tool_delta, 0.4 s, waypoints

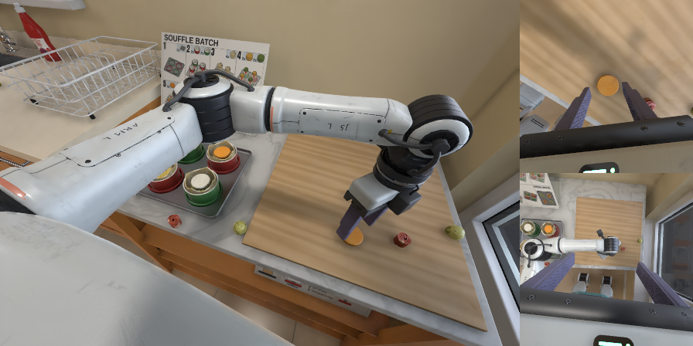R 164 -72 151, 14 94 31, 91 0 -42, 128. L 212 404 208, 0 100 0, 90 0 44, 65. Head 25 48. Camera 464, 0 74 67, 100 0 0

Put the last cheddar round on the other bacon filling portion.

R500500500 L498502503499500500500 E499500
